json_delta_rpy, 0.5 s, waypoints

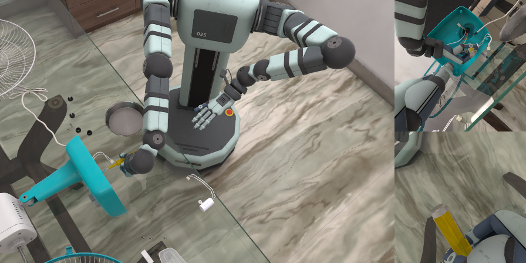R 564 -232 59, -54 -73 -42, 28 31 -91, 0, tips 15 35 103, 14 42 104, 5 38 51, -9 36 47. L 386 36 101, 23 -18 -96, -74 60 -29, 25, tips 47 -87 62, 23 -122 80, 4 -126 89, -15 -121 82. Camera 1059 -27 1133, -51 3 -86, -13 99 11

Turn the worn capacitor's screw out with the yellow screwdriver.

{"right": {"position": {"x": 0.1, "y": -0.7, "z": -1.4}, "rotation": {"roll": 6.8, "pitch": -6.9, "yaw": -2.1}, "thumb": {"thumb_x": 1.8, "thumb_y": 28.2, "thumb_z": -16.1}, "index": {"index_x": 5.9, "index_y": -26.8, "index_z": -17.9}, "middle": {"middle_x": 0.0, "middle_y": -0.7, "middle_z": 1.1}, "ring": {"ring_x": 0.0, "ring_y": 0.0, "ring_z": -0.1}}, "left": {"position": {"x": 0.6, "y": -0.4, "z": -0.4}, "rotation": {"roll": 0.1, "pitch": 0.0, "yaw": 0.0}, "thumb": {"thumb_x": 0.1, "thumb_y": 0.1, "thumb_z": 0.6}, "index": {"index_x": -0.1, "index_y": -0.2, "index_z": 0.0}, "middle": {"middle_x": 0.0, "middle_y": -2.5, "middle_z": -3.3}, "ring": {"ring_x": -0.1, "ring_y": 0.0, "ring_z": 0.0}}}
